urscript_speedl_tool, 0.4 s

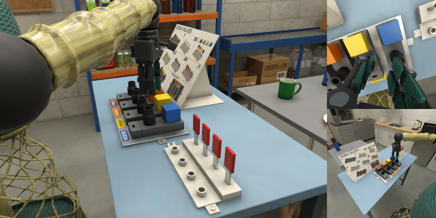R -50 263 737, 1 100 0, -31 0 -95, 37. Base. Camera 405, -1 42 91, 100 4 0

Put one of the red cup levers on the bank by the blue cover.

speedl(in_tool([0.115, 0.075, -0.021, 0.01, -0.01, -1.64]), a=5)
rq_move(178)
set_base([0.000, 0.000, 0.000])
